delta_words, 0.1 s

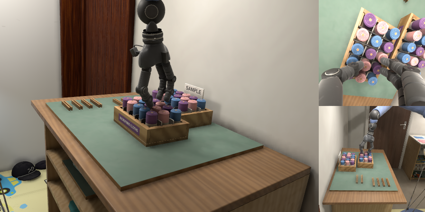R 8 212 821, 13 98 16, 61 -20 77, 43, tips 0 -33 176, 15 33 178, -15 33 178. Base. Camera 339, 2 28 96, 100 -8 0

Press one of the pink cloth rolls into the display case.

R down 2 open 1t500500500i500500500m500500500 B500500500
